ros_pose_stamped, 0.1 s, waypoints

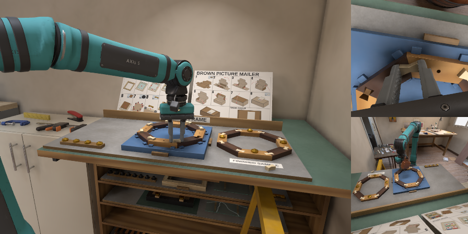R 512 -148 65, 0 0 -100, -56 83 0, 27. Base. Camera -138 -461 338, 87 42 -26, 44 -90 1
pose: {position: {x: 0.5116, y: -0.1483, z: 0.0654}, orientation: {x: -0.295, y: 0.955, z: 0.000, w: 0.001}}
gripper: {position: 0.0269}
base: {forward: 0.0000, left: 0.0000, turn_left: 0.000}

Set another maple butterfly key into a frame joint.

pose: {position: {x: 0.5113, y: -0.1481, z: 0.0643}, orientation: {x: -0.294, y: 0.956, z: 0.002, w: -0.001}}
gripper: {position: 0.0369}
base: {forward: 0.0001, left: -0.0004, turn_left: 0.000}
